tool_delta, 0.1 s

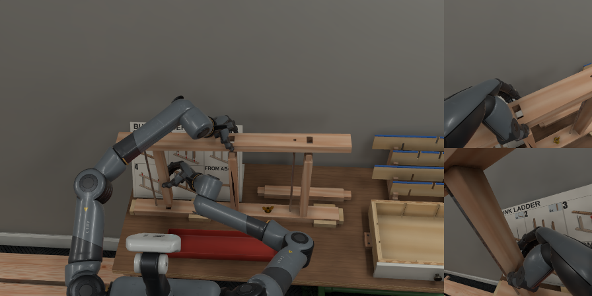R -267 1501 1257, -83 55 7, 9 0 100, 39, tips 17 19 123, 26 74 124, 6 75 124, -14 43 56. L -30 1294 1233, 37 93 -4, -8 -1 -100, 51, tips 17 -18 123, 27 -86 125, 6 -86 124, -13 -42 57. Base. Camera 1692, -3 73 68, 100 5 0

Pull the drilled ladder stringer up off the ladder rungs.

R505499499500501500485t502519496i499491498m500492498r500499500 L501501497501500500485t503469491i499517498m500517497r500501501 B500500500
